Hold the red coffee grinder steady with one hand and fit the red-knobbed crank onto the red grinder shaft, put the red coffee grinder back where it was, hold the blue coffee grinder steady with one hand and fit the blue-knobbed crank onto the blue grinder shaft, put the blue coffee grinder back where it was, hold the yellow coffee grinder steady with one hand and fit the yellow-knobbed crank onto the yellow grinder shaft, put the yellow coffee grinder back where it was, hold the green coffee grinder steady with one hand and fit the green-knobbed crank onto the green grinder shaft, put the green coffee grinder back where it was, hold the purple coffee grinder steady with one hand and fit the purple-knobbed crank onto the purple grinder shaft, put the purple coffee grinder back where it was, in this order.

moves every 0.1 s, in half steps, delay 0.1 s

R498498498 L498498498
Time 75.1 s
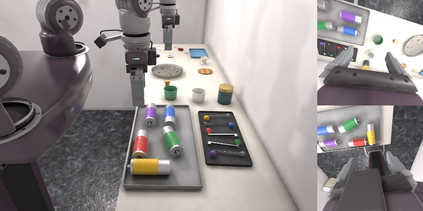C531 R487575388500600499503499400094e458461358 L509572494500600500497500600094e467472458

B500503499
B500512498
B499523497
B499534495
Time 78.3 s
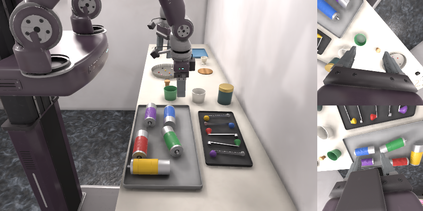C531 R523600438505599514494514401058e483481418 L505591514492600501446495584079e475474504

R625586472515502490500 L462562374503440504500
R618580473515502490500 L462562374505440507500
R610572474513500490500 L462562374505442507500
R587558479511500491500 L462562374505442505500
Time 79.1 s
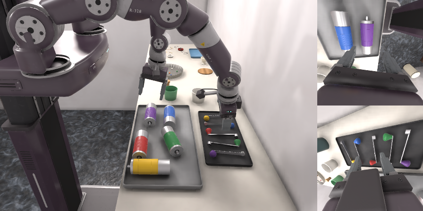C531 R561627429513595528495529405058e504522406 L491618463482598502403482515079e486492469

L490516466500484502500
L498506486498492500500
hold
R498498500 L498498498
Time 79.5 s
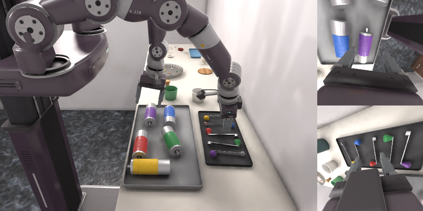C531 R561627430514595528495529405058e504523406 L489621457481598501402481503079e486497462

hold
hold
hold
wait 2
R496496501 L498498502
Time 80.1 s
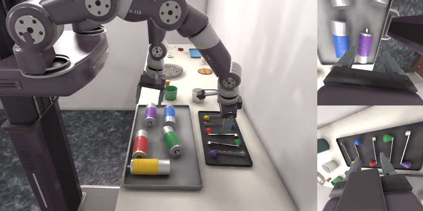C531 R561627429514595528495529405058e504523406 L489621457481598501402481504079e486497462

hold
hold
R498498500
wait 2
R498504502499498506500
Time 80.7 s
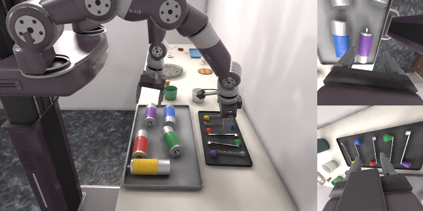C531 R561627430514595528495529405058e504522406 L489621457481598501402481504079e486497462

R498512502501496510460
R500530500500496514460
R500548500500496514465
R498552500501496508500
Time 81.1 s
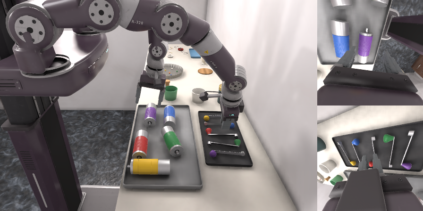C531 R561632430505596529495529404018e505529406 L489621457481598501402481504079e486497462

R498546500502498502500
R496534499
R498522500
R498510502
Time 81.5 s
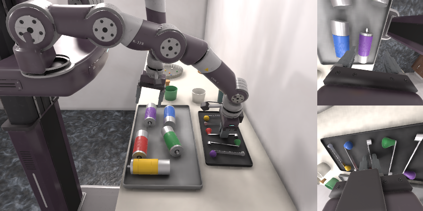C531 R561641430502596529495529405014e505544405 L489621457481598501402481504079e486497462

hold
R500498502
R500498500
hold
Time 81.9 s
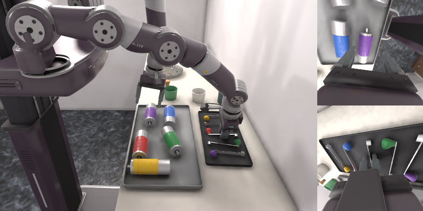C531 R561642430502596529495529405014e504546405 L489621457481598501402481504079e486497462

R496498499500500500486
hold
R498498500
hold
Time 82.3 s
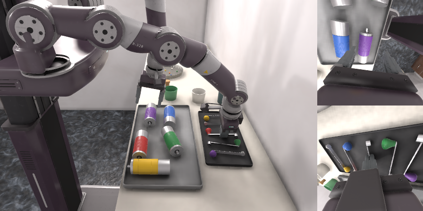C531 R561642430502596529495529405001e504546405 L489621457481598501402481504079e486497462

hold
hold
R496486499
R496468499
R498438500
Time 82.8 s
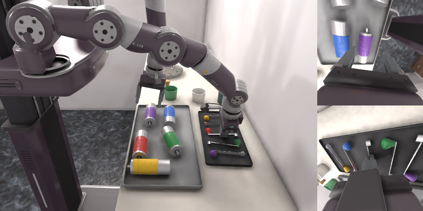C531 R561641430502596529495529405001e504545405 L489621457481598501402481504079e486497462

R496416499 L496498499
R492398497500494500500 L497498494
R487394492500486498500 L496500481
R473404478503470494500 L493504457
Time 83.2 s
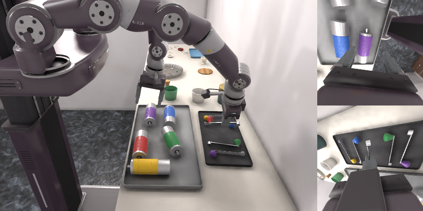C531 R561625429502596530497530405001e505526405 L489621456481598501402481504079e486497462

R458422464505452489500 L491506430
R445446455508438485500 L488506408
R438466448510428483500 L485508393
R436484447510426481500 L486508389
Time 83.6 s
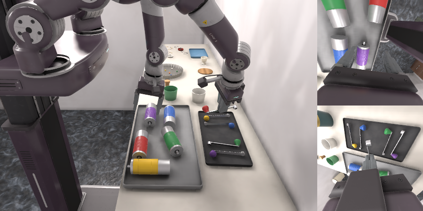C531 R553609423501594534529532410001e501507400 L487623443481598501402481504079e483499452

R436494447511426479500 L488508390
R436498447511426477500 L487508394
R436498449513428475500 L489508400
R436498449515428474500 L490506418
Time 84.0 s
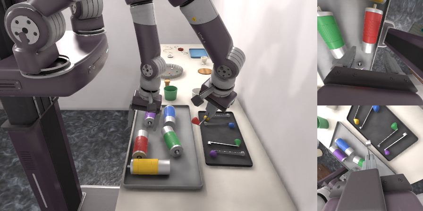C531 R539607411495591540576529442001e497501391 L484625419481598502402481503079e477504438

R436498449514428472500 L492502438
R440496452514432472500 L494500465
R443496454513438473500 L498500484
R452498462513450477500
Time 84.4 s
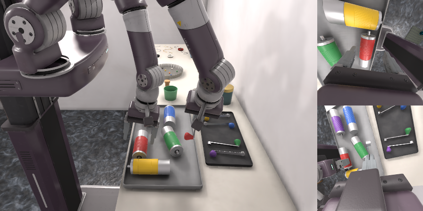C531 R526606400492588547599514492001e493498381 L483626405481598501402481504079e473509431

R463498473510462483500
R478498485505476491500
R489500495501488496500
R496498499
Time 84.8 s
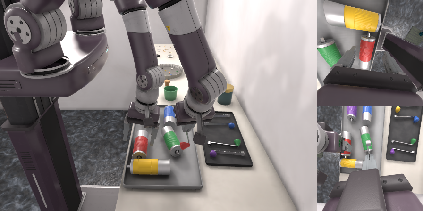C531 R519606394489585551598500521001e490498376 L483626404481598501402481504079e473509431

hold
hold
hold
hold
R498498502 L500508502500498500489
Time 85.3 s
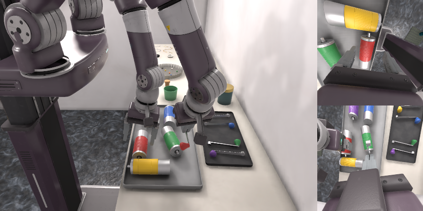C531 R518606394488585551597500523001e490498376 L483626404481598501402481504079e473509431

L500520502
L500536502
R498498502 L500546502
L500544502
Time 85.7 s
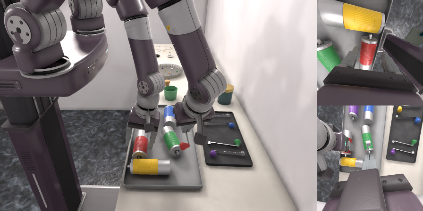C531 R518606394488585551597500523001e490498376 L483632404480598501402480503068e474513430

L498534500
L498522502
L498512502
hold
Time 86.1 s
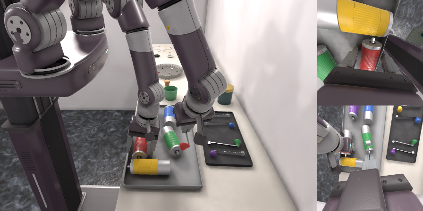C531 R518606394488585551597500523001e490498375 L483639404480598501402480503068e475521429

R498498502
L498498502500498500460
L500500502500498500460
L500500502500500500460
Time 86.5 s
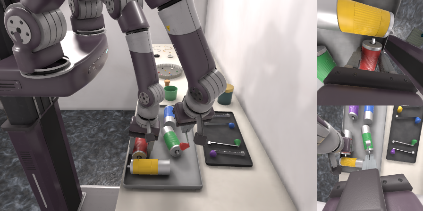C531 R518606394488585551597500523001e490498375 L483639404480598501402480502048e475521429

L500500502500500500490
L500500502500500500490
L498500502500500498490
hold
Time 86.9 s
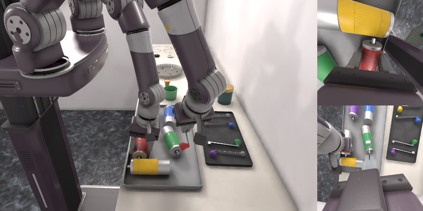C531 R518606394488585551597500523001e490498375 L483640404480598501402480502048e475521429

hold
hold
hold
L500486502
L500468502
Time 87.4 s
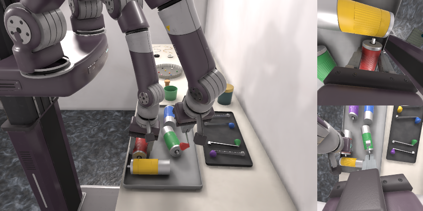C531 R518606394488585551597500523001e490498375 L483639404481598501402481502048e475521429

L500440502
R496498499 L501414506498504500500
R492498483e504500484 L516396518492514499500e496452514
R486500468 L536392535487526494500
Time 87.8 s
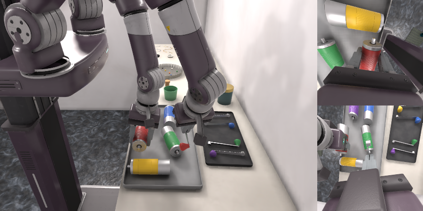C531 R518606393488585551597500523001e489498375 L484625405482598499402482505048e474510431

R469502472 L564398554477544487500
R457504488 L584412567470560482500
R464504530 L595436564469570476500
R478502564 L600456555470572470500
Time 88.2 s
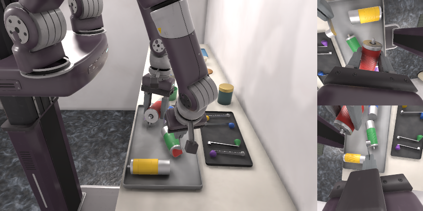C531 R512607389489585551597500523001e488497371 L499605416490598485409497542048e475492447

R489500551 L602476539472572466500
R495498520 L602490521473570462500
R501498506 L594496504477566461500
R505496511 L583494495481556461500
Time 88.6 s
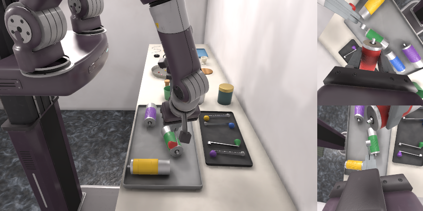C531 R510608397488586550597500523001e488496376 L521602423502594467446529579048e480492461

R513496522 L564494492486542468500
R522494533 L543494495489530476500
R525492540 L522494499494516487500
R525492538 L508496501
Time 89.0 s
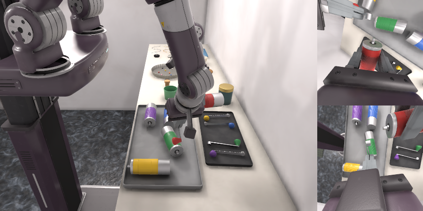C531 R514607402488586550597500523001e489496380 L533601421509589456478545587048e483499466

R520494531
R513496522 L498498500500500498500
R506496513
hold
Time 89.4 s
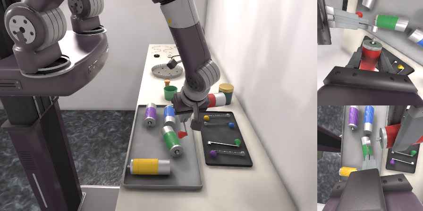C531 R518606408488586550597500523001e491496384 L534601421510589456479545587048e484500466

R500498502
R500498502
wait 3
R499498504
R503496504
